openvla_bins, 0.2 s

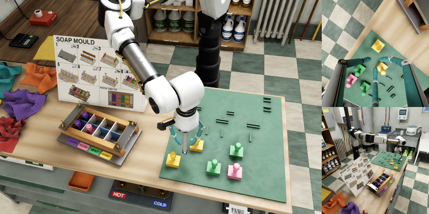R 86 135 924, 6 63 78, 10 -78 62, 32, tips 0 -22 199, 19 12 199, -19 11 199. Base. Camera 914, -6 -64 -76

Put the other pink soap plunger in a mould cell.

151 134 121 128 128 128 46 128 128 128 128 128 128 128 128 128 128 128 128
